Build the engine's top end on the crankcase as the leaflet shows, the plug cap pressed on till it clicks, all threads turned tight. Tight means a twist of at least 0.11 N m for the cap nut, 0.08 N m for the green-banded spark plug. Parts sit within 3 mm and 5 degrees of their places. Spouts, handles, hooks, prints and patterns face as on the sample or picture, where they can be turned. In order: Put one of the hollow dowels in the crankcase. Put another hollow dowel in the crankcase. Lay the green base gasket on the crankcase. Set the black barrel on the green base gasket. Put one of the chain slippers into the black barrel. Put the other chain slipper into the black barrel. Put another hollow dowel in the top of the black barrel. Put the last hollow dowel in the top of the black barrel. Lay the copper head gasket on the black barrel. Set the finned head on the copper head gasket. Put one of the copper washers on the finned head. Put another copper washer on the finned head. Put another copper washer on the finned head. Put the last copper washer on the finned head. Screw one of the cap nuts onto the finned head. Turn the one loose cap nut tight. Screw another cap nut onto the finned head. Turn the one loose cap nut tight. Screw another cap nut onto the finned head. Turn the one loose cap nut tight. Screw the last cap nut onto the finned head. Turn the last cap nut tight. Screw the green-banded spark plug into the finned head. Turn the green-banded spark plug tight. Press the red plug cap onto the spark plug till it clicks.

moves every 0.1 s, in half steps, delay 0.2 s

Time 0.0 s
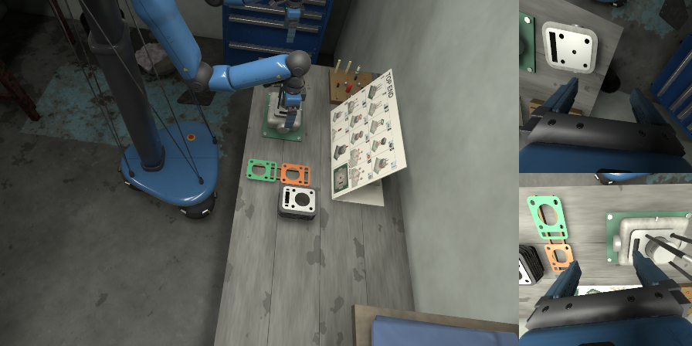C558 R543717448500600500495500600094e468684456 L552717562500600500495500600094e474679565

hold
R480502503501500498500
R453506507500500496500
R426508510499500493500
R405508512499500493500
R392510515500500496500
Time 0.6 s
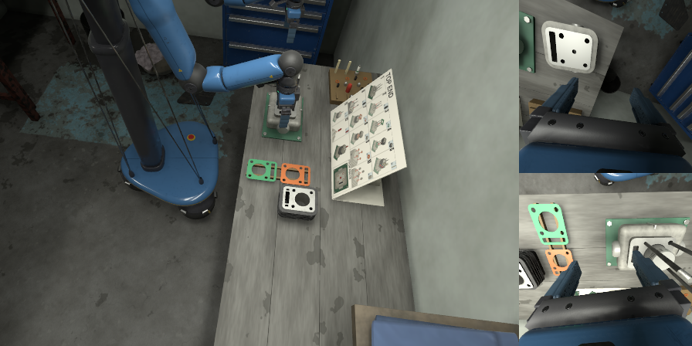C558 R537718449503600500495500600094e463686456 L552717562500600500495500600094e474679565

R391510517501500498500
R392508515501500498500
R392506515
R394506516
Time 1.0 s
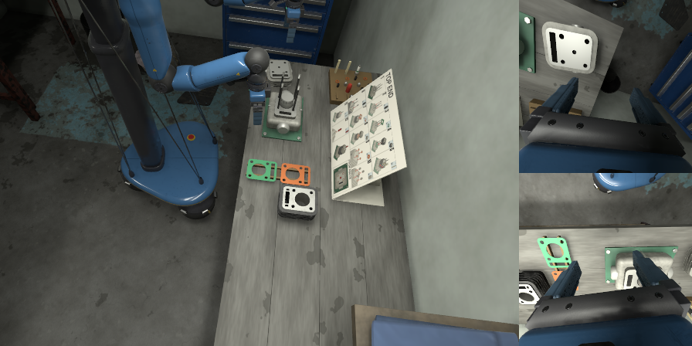C558 R514720453506600500495500600094e439690459 L551717562500600500495500600094e474679565

R394506516
R392508515
R393510513501500498500
R408508512501500494500
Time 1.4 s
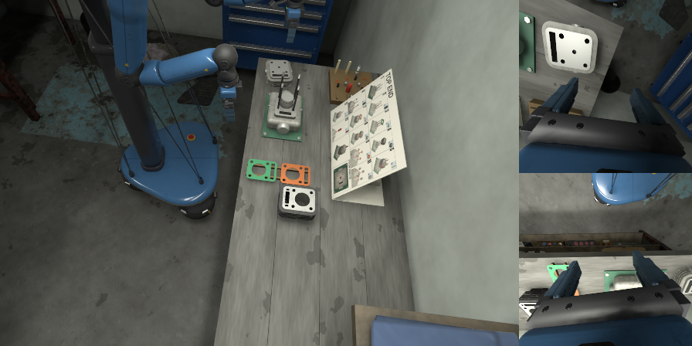C558 R490722456507600500495500600094e413687460 L552717562500600500495500600094e474679565

R429506510501500494500
R458504507
R485502503
hold
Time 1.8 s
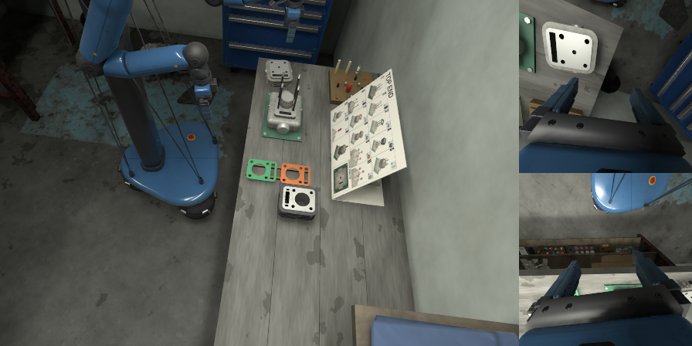C558 R471723459510599500495500600094e388676460 L551717562500600500495500600094e474679565

hold
hold
B502499497
B507497491
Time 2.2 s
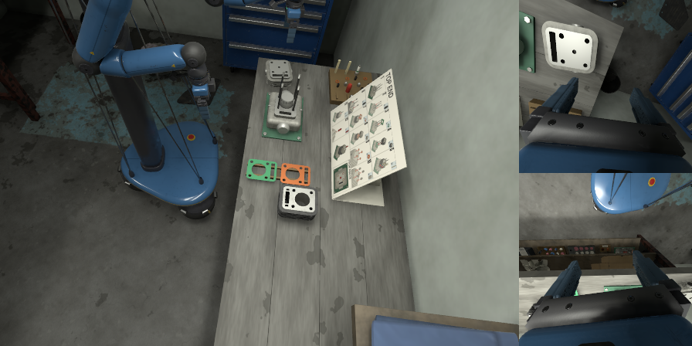C558 R471723459510599501495500600094e385674459 L552717562500600500495500600094e474679565

B513494481
B520491472
B526488464
B530485458
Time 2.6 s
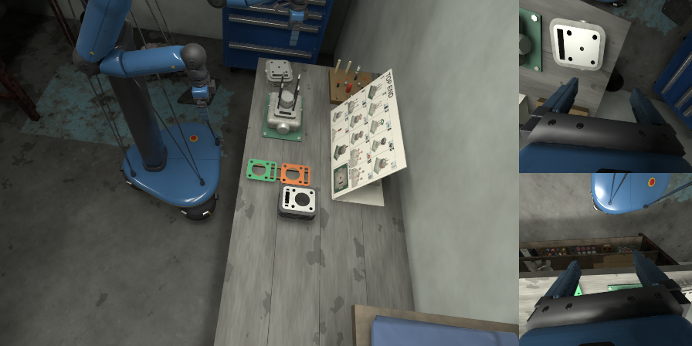C558 R472723456511599500499500600094e387674459 L557717555500600500499500600094e479679562

B533484453
B535483450
B536482448
B536482448
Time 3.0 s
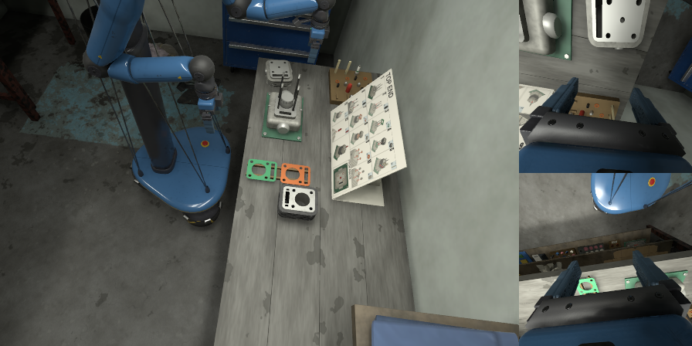C558 R479724442510599499512500599094e393674457 L576717529500600500512500599094e497679548

B535483450
B533484453
B529486458
B524488464
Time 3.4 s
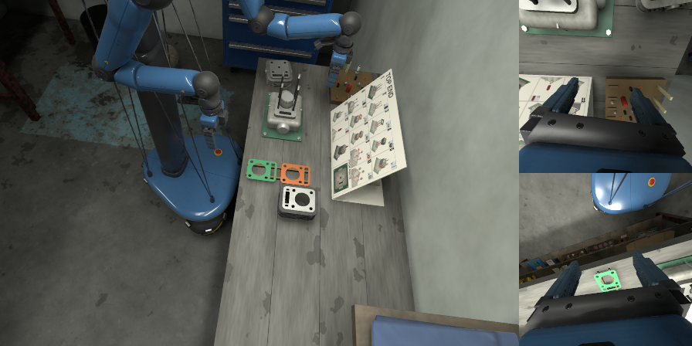C558 R483724425510599497528500596094e401674453 L593717496500600500528500596094e518679526

B519491473
B513494482
B506497491
hold
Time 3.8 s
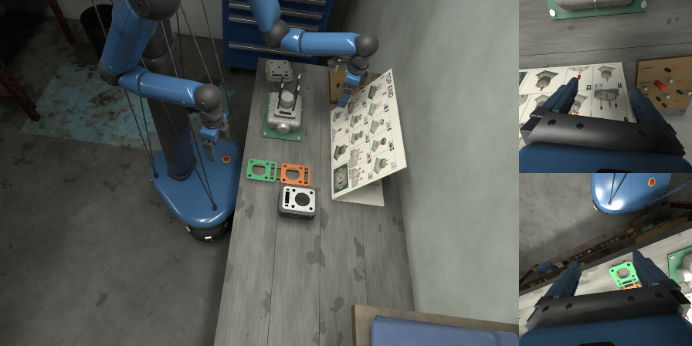C558 R484724413509600497537500593094e406674450 L601717473500600500537500593094e531679509

hold
hold
hold
hold
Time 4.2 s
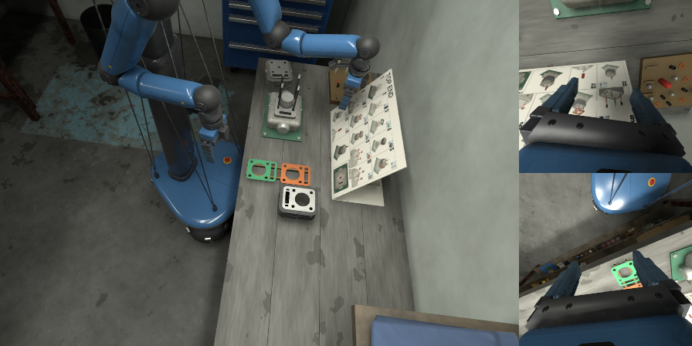C558 R484723413509599496538500593094e406674449 L600717471500600500538500593094e532679507

L501502503500502500460
L501510528503516504460
L501518557505534507460
L503526574507548508460
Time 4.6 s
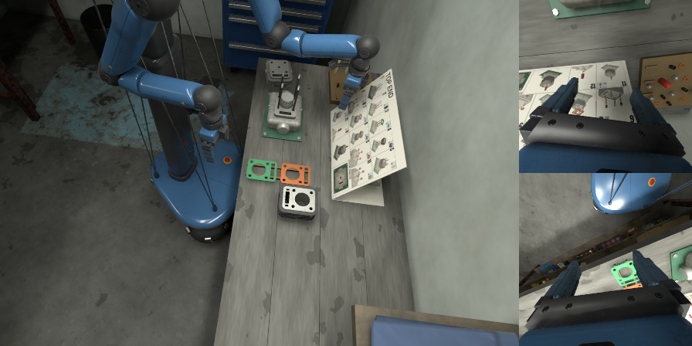C558 R484724413509599496538500593094e406674449 L601718472500600500540500592092e532679507

L506532582509558509460
L511536581509562509465
L514534576510562507500
L516534572511562506500
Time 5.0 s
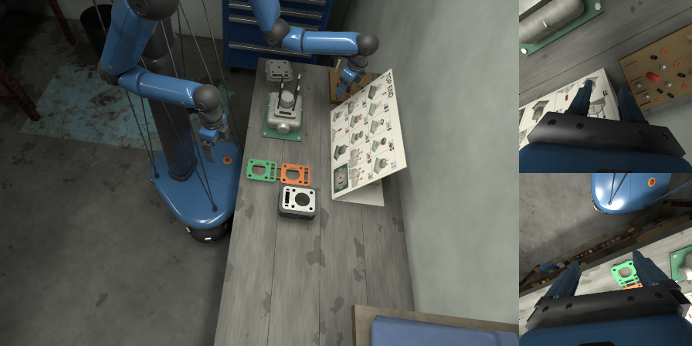C558 R484723413509599496538500593094e407674449 L602724489494600507572499570040e532680512

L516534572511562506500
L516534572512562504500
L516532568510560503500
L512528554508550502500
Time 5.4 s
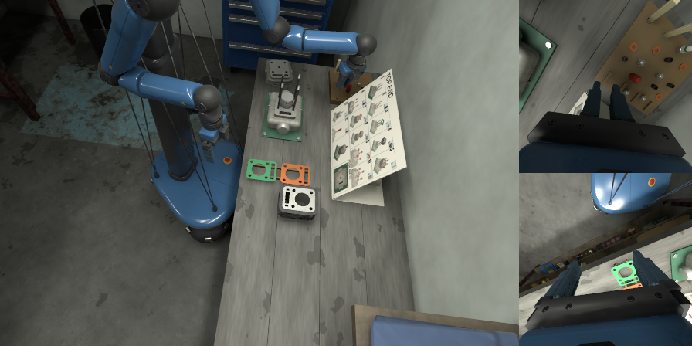C558 R484723413509599496538500593094e406674449 L606732505495598517596500529021e532680516

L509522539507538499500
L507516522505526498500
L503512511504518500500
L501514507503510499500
